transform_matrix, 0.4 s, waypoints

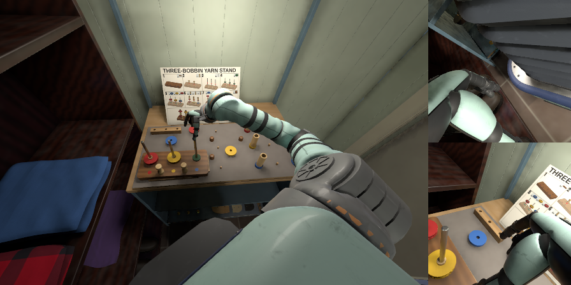R 457 -212 1016, 3 37 -93, 100 -9 0, 49, tips 13 -3 104, 12 82 105, 5 36 62. L 39 246 467, -25 13 -96, -85 44 28, 81, tips 13 10 103, 18 -89 104, 3 -90 105. Base. Head -36 48. Camera 86 -46 1434, 50 -39 -77, -58 -81 4
right matrix: 0.082 0.996 0.032 0.457 0.925 -0.088 0.369 -0.212 0.371 0.000 -0.929 1.016; gripper: 0.049; thumb: 0.013 -0.003 0.104; index: 0.012 0.082 0.105; middle: 0.005 0.036 0.062
left matrix: -0.461 -0.851 -0.252 0.039 -0.887 0.442 0.130 0.246 0.001 0.283 -0.959 0.467; gripper: 0.081; thumb: 0.013 0.010 0.103; index: 0.018 -0.089 0.104; middle: 0.003 -0.090 0.105
base: 0.000 0.000 0.000
head: -0.621 0.836

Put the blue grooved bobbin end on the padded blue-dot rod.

right matrix: -0.265 0.958 -0.105 0.392 0.889 0.286 0.359 -0.353 0.374 0.002 -0.927 0.987
left matrix: -0.461 -0.851 -0.252 0.039 -0.887 0.442 0.130 0.246 0.001 0.284 -0.959 0.467
